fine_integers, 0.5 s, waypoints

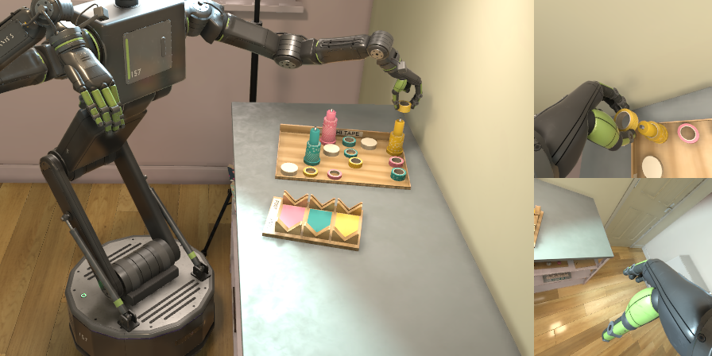R 375 -360 412, 0 0 -100, 100 0 0, 96, tips 15 -12 123, 21 106 124, 4 106 125, -13 107 122, -28 104 102. L 577 590 169, 2 0 -100, -49 -87 -1, 34, tips 15 -22 124, 24 -70 125, 6 -72 125, -10 -43 56, -22 -42 51. Base. Camera 1393 -1064 1081, -52 65 -56, 75 65 5
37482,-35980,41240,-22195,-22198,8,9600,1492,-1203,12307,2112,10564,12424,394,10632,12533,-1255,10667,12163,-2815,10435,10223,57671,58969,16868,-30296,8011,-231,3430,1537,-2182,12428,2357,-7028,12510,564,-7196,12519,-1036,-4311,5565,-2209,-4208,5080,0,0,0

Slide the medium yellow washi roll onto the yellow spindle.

37488,-35986,41244,-22203,-22204,-7,9600,1492,-1200,12307,2112,10562,12425,393,10631,12533,-1256,10666,12164,-2815,10434,10224,58231,57412,14062,-30270,8129,-225,1916,1540,-2992,12230,2291,-6635,12460,567,-6698,12331,-1057,-4342,5551,-2145,-4135,5133,0,-2,0
